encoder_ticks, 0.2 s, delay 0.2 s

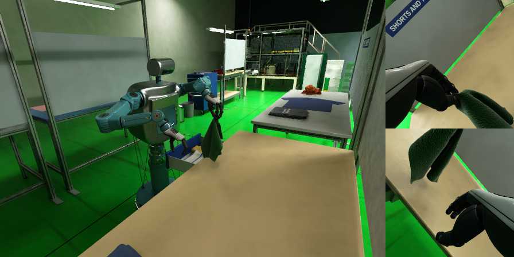R joints 72 68 -61 114 63 -64 32, 526 -300 932, 0 0 -100, 97 26 0, 44, tips 15 17 124, 21 76 125, 4 76 125. L joints 116 -7 -93 59 62 -66 63, 651 -105 1094, 24 -5 -97, -95 17 -24, 0, tips 15 -35 124, 21 -48 125, 4 -45 124. Torso joints 255. Base. Camera 1233 -1056 1435, -59 74 -34, 79 61 -3
2863,2821,1353,3350,2764,1318,2409,44,15,17,124,21,76,125,4,76,125,3362,1974,990,2717,2750,1294,2768,0,15,-35,124,21,-48,125,4,-45,124,255,0,0,2048

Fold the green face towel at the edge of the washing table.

2863,2821,1353,3350,2764,1318,2409,44,15,16,124,21,77,125,4,77,125,3363,1971,989,2714,2749,1290,2772,0,20,-72,105,17,-22,110,5,-34,117,255,0,0,2048
